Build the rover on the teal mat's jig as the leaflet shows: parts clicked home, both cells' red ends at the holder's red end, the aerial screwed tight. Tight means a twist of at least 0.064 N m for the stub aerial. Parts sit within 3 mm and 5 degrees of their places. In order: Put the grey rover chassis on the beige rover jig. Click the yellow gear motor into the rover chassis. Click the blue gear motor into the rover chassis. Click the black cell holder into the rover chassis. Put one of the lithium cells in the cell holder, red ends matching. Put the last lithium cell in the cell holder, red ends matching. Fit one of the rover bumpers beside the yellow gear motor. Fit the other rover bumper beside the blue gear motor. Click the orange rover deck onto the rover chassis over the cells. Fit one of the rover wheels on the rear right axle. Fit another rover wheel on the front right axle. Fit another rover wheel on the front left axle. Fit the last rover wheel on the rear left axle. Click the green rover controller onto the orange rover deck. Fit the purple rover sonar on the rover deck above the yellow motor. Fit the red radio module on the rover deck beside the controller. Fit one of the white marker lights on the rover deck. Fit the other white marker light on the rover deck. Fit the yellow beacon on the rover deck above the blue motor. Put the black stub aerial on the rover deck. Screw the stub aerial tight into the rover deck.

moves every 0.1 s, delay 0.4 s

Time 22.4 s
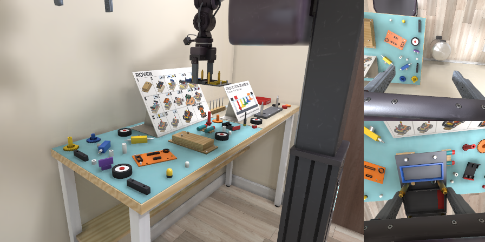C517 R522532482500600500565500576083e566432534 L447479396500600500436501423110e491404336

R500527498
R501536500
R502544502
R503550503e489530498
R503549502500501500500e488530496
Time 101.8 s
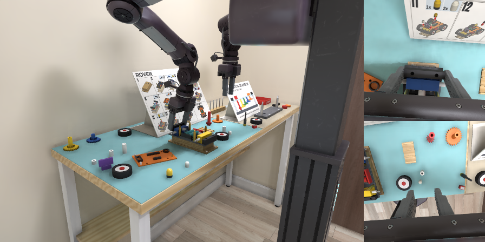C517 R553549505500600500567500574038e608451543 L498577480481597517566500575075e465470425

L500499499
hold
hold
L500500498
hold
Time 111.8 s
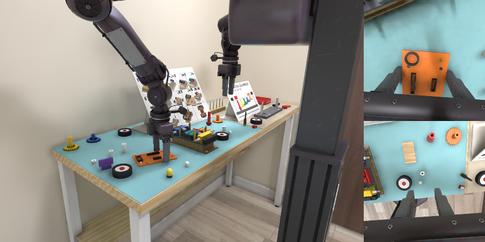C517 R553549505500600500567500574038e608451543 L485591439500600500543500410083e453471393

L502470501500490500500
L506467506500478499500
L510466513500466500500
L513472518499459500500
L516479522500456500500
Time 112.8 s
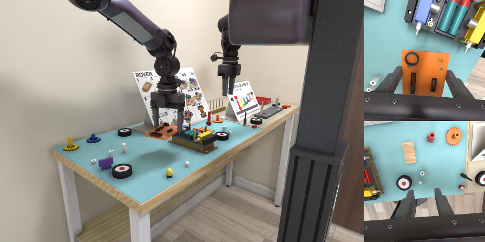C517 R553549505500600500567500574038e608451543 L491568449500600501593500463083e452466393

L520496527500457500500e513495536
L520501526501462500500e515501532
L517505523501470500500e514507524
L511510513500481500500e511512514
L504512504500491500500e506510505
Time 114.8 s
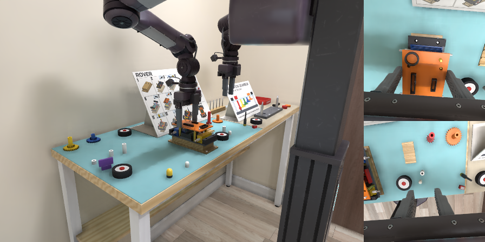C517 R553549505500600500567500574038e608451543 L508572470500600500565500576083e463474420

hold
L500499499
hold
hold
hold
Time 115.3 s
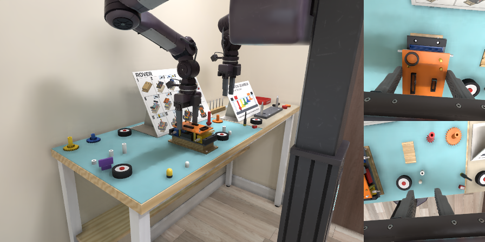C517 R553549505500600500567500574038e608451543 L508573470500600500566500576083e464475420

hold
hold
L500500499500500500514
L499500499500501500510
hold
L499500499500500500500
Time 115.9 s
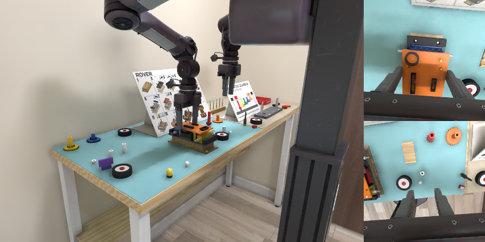C517 R553549505500600500567500574038e608451543 L508573470500600500565500576083e463475420

hold
hold
R500499498500500500534 L501499498
R499504494499501499500 L501494498
R496511488497502496500 L501487498
R493519480493504492500 L497480494
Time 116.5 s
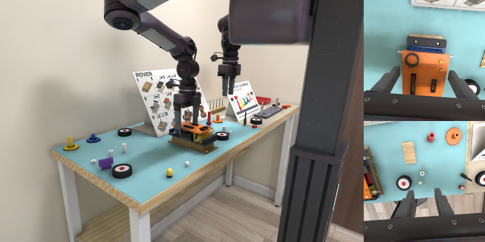C517 R553549505500600500567500574038e608451543 L508573471500600500566500575093e463475420

R491525474489506489500 L493475487e488475492
R490531470486507486500 L487474475e484471483
R491534468483508484500 L482476463e480477467
R493532471484508486500 L478478455
R494528478487507490500 L476479451
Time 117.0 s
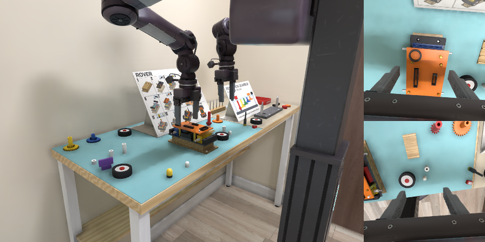C517 R551555499508599492570500571072e599453544 L507567469500600500566500575093e462472419

R496524486491504494500 L476480450e487474447
R499518493495502497500 L476480451e491471444
R501511498 L478481455e497480442
L480484459e503489443
R501500500500500500500 L482490464e507493448
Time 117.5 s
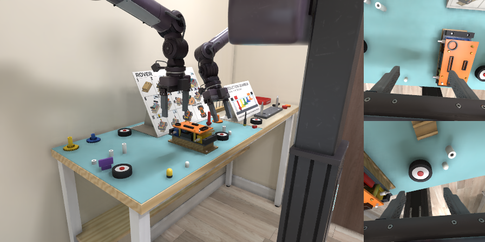C517 R546573485529588463579500561072e579466540 L496554447500600500566500575093e452460399

L485495470
R500499500 L490502479
L495508489
L498508496
hold
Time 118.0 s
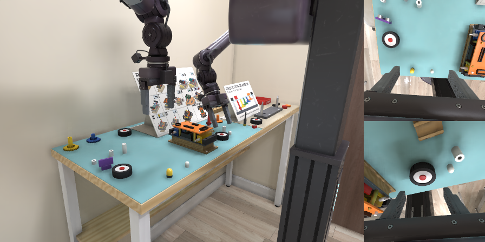C517 R546577484530587460580500560072e577470539 L484546425500600501566499575093e451450367

hold
hold
R501508499500500500495
R500516499
R500518500
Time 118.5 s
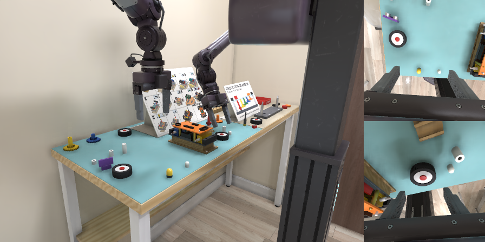C517 R545577484530587460580500560072e576470539 L481549420500600500566500575093e454451359

R500517500500500500505
R501517500
R502515500
R501511499
R501506499501500501479
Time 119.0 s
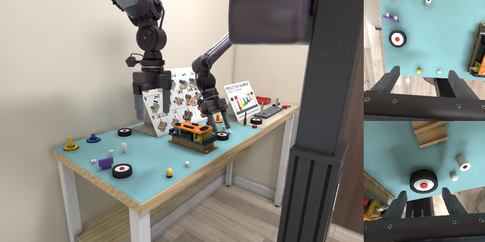C517 R545583484531586460580500560067e575474537 L481549420500600500566500575093e453451359

R501503500
hold
hold
hold
hold
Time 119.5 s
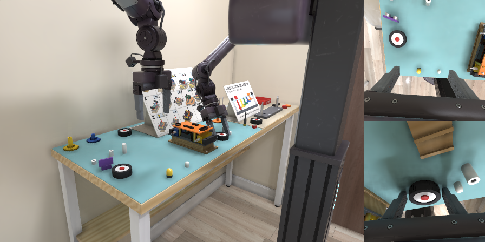C517 R545589484530587460580500560067e573478535 L481549420500600500566500575093e453451359

R501498500
R501491500
R501483500
R500475501503496503500
R499470502506490506500e500477507
R497470505511482510500e494473505
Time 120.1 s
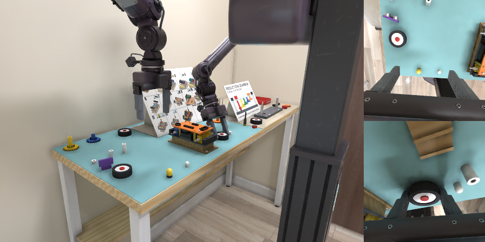C517 R545589484530587461580500560056e573478535 L481549420500600500566500575093e453451359

R493472507514476515500e493475503
R488477508514473519500e494476502
R484482510513472521500e497480501
R480486510511473522500
R478490510508473523500
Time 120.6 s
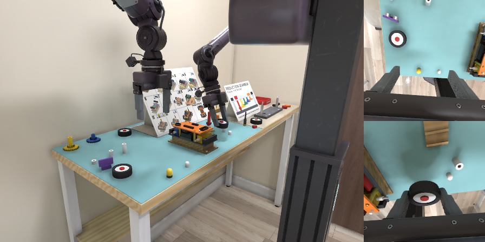C517 R544575486525594478566501575056e574468539 L482549420500600500566500575093e453451359

R477495509505473524500e534499508
R477497507502473524500e551507510
R478499507500474524500e557506508
R478500506498474524500e553507502
R478501505495474524500e551514497
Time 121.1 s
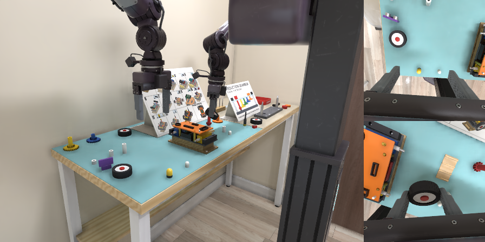C517 R533567491488599502519500598056e576458541 L481549420500600500566500575093e453451359

R479504503492473524500e543520494
R483510502490473524500e525520494
R489516499488473523500 L500500499
R494519494486474521500
R496521489486476518500
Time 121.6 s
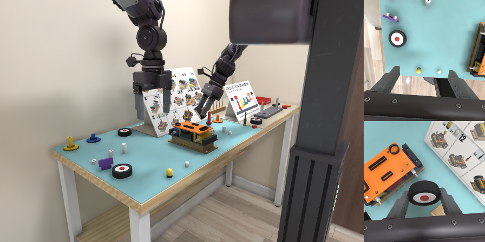C517 R520567494450585483469501595056e603462543 L482549420500600500566500575093e453451359

R496519488490483512500
R496514490494491506500
R498508494
hold
R501499499500500500500
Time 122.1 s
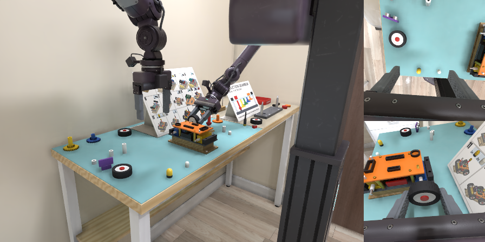C517 R515578491442553438427500568056e600477540 L481549421500600500566500575093e454451359

hold
hold
R499500499
R498500497499499501500
R498499496
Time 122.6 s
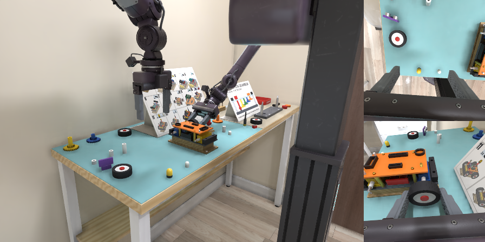C517 R514580489443550435425500566056e598479539 L482549420500600500566500575093e454451359

R498499495500500500500
R497499495
R497499495
R497499495
R497499495
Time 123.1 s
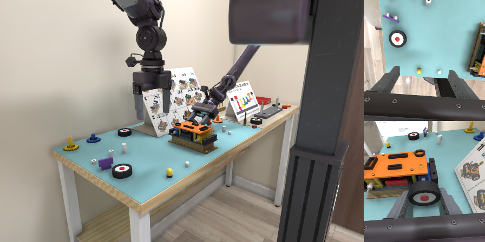C517 R513580488443549434425500566056e597480539 L481549420500600500566500575093e454451359

R498499496
R498499496
R497499495
R496499494
hold
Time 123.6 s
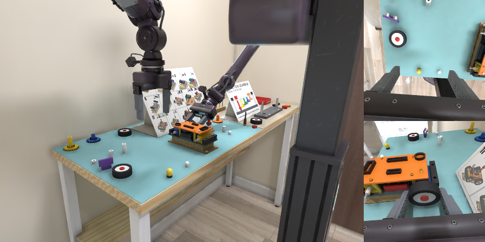C517 R511580486443549435425500566056e595481538 L481549420500600500566500575093e454451359

R500499499500500500500
hold
hold
R500499498
hold
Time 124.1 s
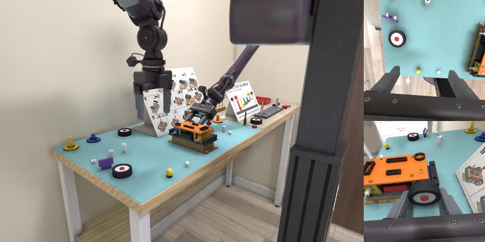C517 R511580486443550435425500566056e595481538 L482549421500600500566500575093e454451359

hold
R500499498500500500514
R500499498500500501511
hold
hold
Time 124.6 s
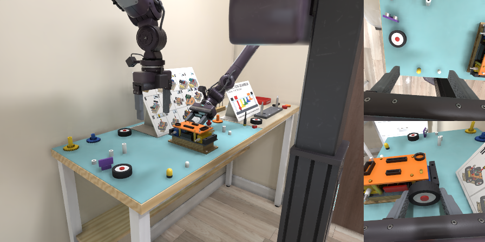C517 R511580486443550435425500566056e595481538 L482549420500600500566500575093e454451359

hold
R501500499500500500500
R501499500
R505496505
R510491510
R515485515502500498500
R518479519505501496505
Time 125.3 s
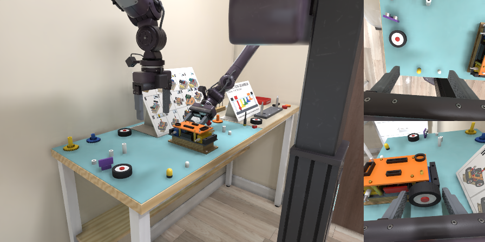C517 R510580485443549434425500566067e595481538 L481549420500600500566500575093e454451359

R527477523510502491500e532469506
R539480525515503486500e542467502
R549489528519503482500e543471497
R557499531522503479500e538479493
R559503534523503477500
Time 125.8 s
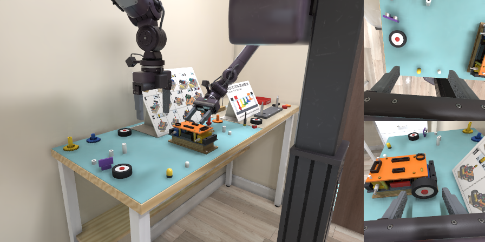C517 R516574492444553437425500566067e602473541 L481549420500600500566500575093e454451359

R558504534524504476500
R557504534524504475500
R557503533523504474500
R558501534523504474500
R560499535523504474500
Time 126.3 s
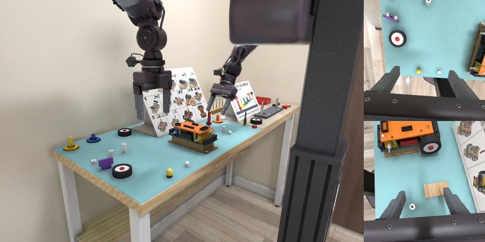C517 R543569508465587466430500571072e624459538 L482549420500600500566500575093e454451359

R560500534521504476500
R557501532518504478500
R549505526514503482500
R539510521510502487500
R526514513507501491500
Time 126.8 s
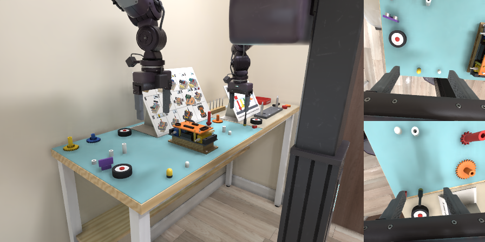C517 R574570526509599508435500576072e626458538 L482549420500600500566500575093e453451359

R513514506505501494500
R504510502
hold
R501500499
hold
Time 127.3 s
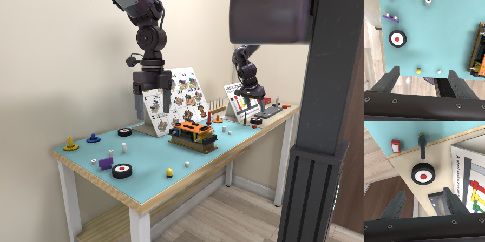C517 R598574539537588528439500579072e621461539 L482549420500600500566500575093e454451359

R501500499500500500495
R501506499
R500513499
R500517499500500500505e493512500
R501517500e495512499
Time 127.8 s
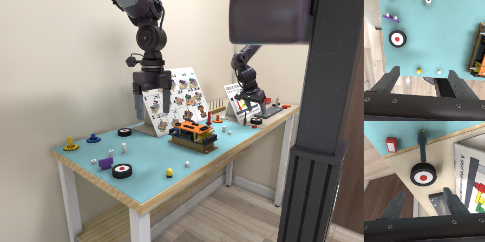C517 R599577540540587530440500580072e618463540 L482549420500600500566500575093e454451359

R501516499e493509500
R500515499e494510499
R500511499e498510498
R500506499500500500479e500506499
R500503499e500504499
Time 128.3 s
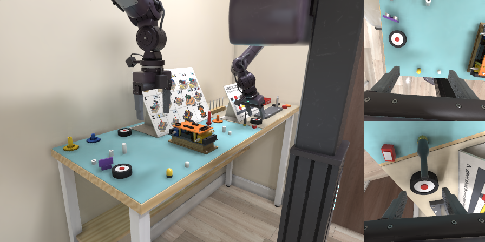C517 R599584540540586530440500580067e615467540 L481549420500600500566500575093e454451359

hold
hold
hold
hold
hold
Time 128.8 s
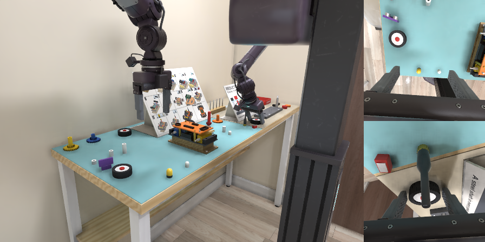C517 R599590540540587530440500580067e614471540 L482549420500600500566500575093e454451359

R501493500
R501484499
R499476498500500501500
R498470497498500503500
R491465490495499507500
R483463480492498511500
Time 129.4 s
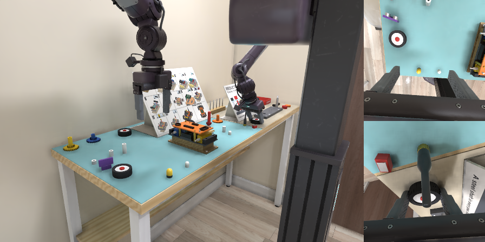C517 R599589540540587530440500580056e615470539 L482549420500600500566500575093e454451359

R472470467488497515500
R461481456484497519500
R455491450481496522500
R453496449479496524500
R455499449478496524500
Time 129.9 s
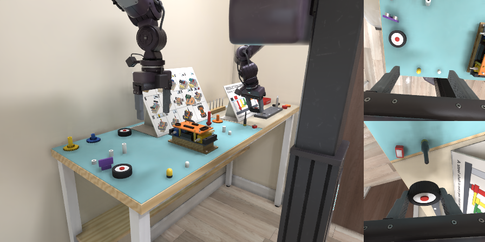C517 R595572536530592524438500579056e629461536 L482549421500600500566500575093e454451359

R456499450478496524500
R456497450478496524500
R457496450477496524500
R456497449477496523500e482512511
R456498449478496522500e471518515
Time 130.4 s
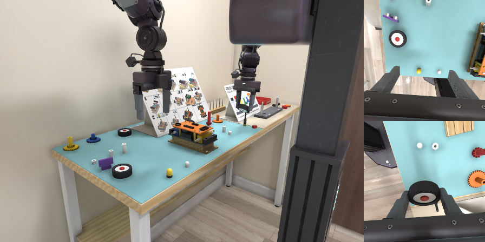C517 R571567510491599491433501574056e639457531 L482549420500600500566500575093e453451359

R462506456481497520500e463526514
R471517463483497516500
R481525475486498512500
R490528485490499509500
R494525490495499506500
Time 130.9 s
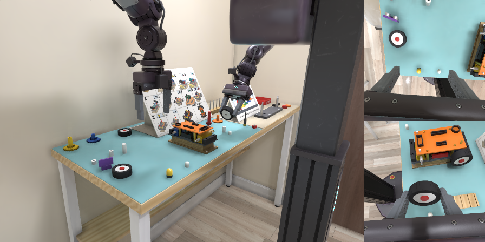C517 R547565483455575451427500569056e632462535 L482549420500600500566500575093e453451359

R495518491498500503500
R497510494499500501500
R499504497
hold
hold
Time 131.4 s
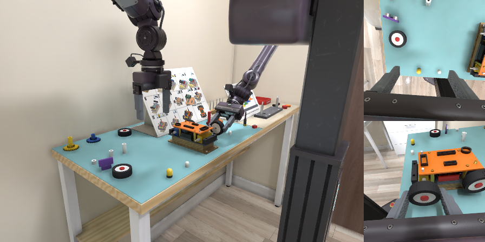C517 R537577471444551435425500566056e616478537 L481549420500600500566500575093e454451359

hold
R500499499
R498499498500499500500
R497499497
R497500496
R498500496
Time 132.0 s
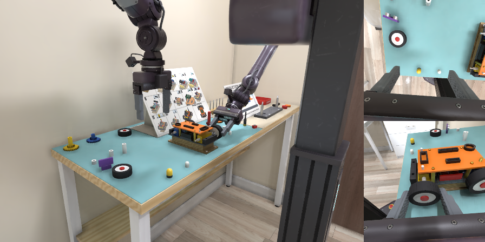C517 R536580470443550435425500566056e614481536 L482549420500600500566500575093e454451359

R498500496
R497499495
R497499495
R497499495
R497499495
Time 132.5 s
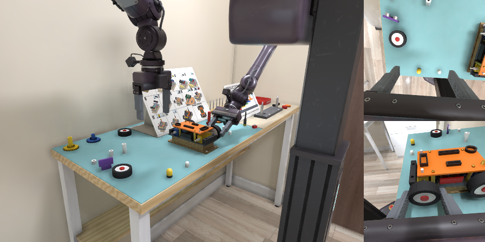C517 R534580468444550434424500565056e612482536 L481549420500600500566500575093e454451359

R497499496
R496500495
hold
R500499499
hold
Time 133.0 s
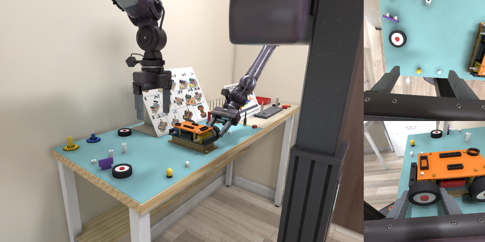C517 R532580466444550434424500565056e611483536 L482549420500600500566500575093e454451359

hold
hold
hold
hold
R499500498500499501514
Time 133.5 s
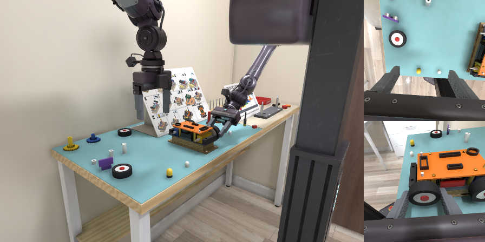C517 R533580467443550435424500566056e611483536 L481549420500600500566500575093e454451359

R499500498499499501510
hold
hold
hold
R501499500
R503498502 L499501498500501500479
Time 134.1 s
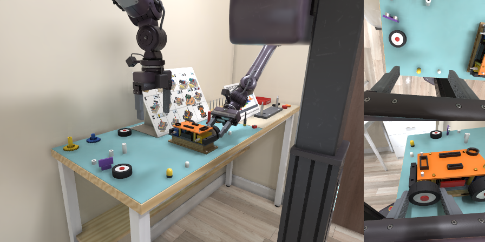C517 R532580467443549434424500566060e611483536 L482549420500600500566500575093e454451359

R507494507 L493507495499504498500
R512489512502500499500 L485514492496508496500
R516482517505500496500 L477521487493514494500
R517476520510500491500 L471527484490520493500
R514469522517500485500 L467532481487525492500
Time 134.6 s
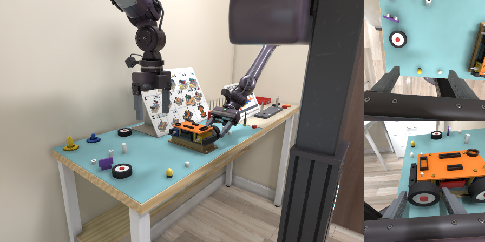C517 R533579467443549434424500565066e611483536 L481550420500600500567500574093e454451358

R513465523522500480500 L467534482486527492500
R514468527525499478500 L473532485488522494500
R516471532526499478500 L481528489492516496500e496509535
R517471535526500478500 L490522493495510498500e498508526
R517471536525500479500e464484513 L496515496497505500500e499509516
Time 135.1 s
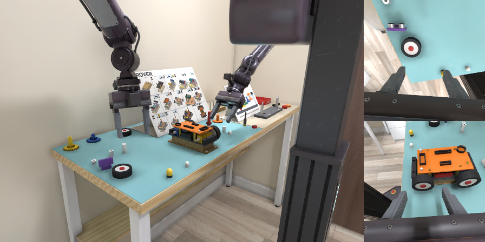C517 R540567478454570446424500565066e623468537 L466564412510597479589501546072e452454364

R516473535521500482500 L499507498499502501500
R513479531517500486500 L500502499
R510493521511500491500
R506503512506500494500
R503504505503500497500
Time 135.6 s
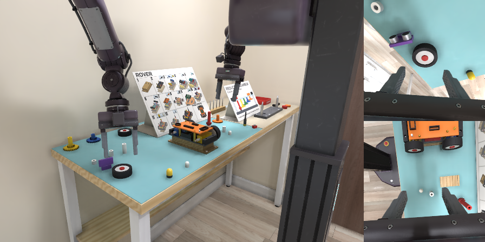C517 R549550496488598486424500565066e619458540 L458577408509593465597500526072e450460380

R501501501
hold
hold
hold
L501508500500500500495
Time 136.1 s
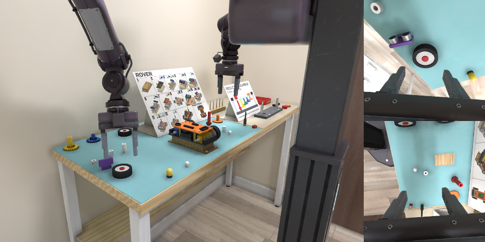C517 R552548504500600500424500565066e610455543 L458577408509593465597500525072e450460380

L501516500e502515503
L501518499e503519501
L500516498500500500506e502513505
L501516499e502511506
L501515500e503514504
L501511500e503512501
L500506500501500500479e502508500
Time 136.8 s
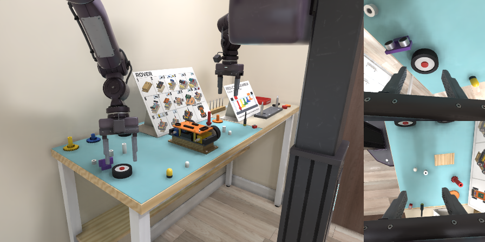C517 R552548504500600500424500565066e610455543 L458583408509593465597500525067e451465381

L500503499e501504500
Le500502501
L501499499
hold
hold
